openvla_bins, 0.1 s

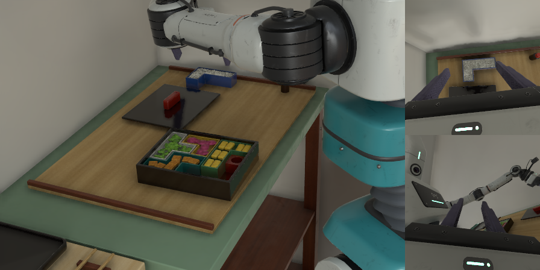R 355 -216 1358, -91 -19 -36, -40 26 88, 51. L 0 -201 1715, 24 54 81, 92 15 -37, 128. Base. Camera 748, -5 -87 -49

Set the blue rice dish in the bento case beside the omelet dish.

128 128 128 128 128 128 101 128 128 128 128 128 128 255 128 128 124
